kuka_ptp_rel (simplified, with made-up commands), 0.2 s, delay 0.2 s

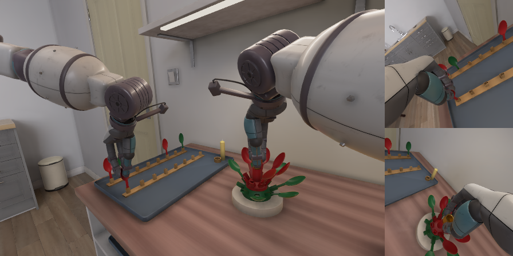R joints 97 27 -67 101 47 -79 44, 784 51 130, 0 0 -100, 92 39 0, 17, tips 22 39 153, 33 77 154, 9 76 154. L joints 135 60 -122 124 73 -105 155, 577 377 83, -2 0 -100, 5 -100 0, 0, tips 22 -51 153, 33 -65 154, 9 -64 154. Torso joints 414. Base. Camera 348 -147 323, 70 68 -23, 68 -73 -7

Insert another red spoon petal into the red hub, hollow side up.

R: PTP_REL {A1 -0.33, A2 0.02, A3 -0.15, A4 -0.09, A5 -0.14, A6 0.25, A7 0.01}
R: GRIP(1.7)
L: PTP_REL {A1 0.40, A2 0.04, A3 -0.01, A4 0.04, A5 0.40, A6 -0.23, A7 -0.24}
SET_torso({t1 2.8})
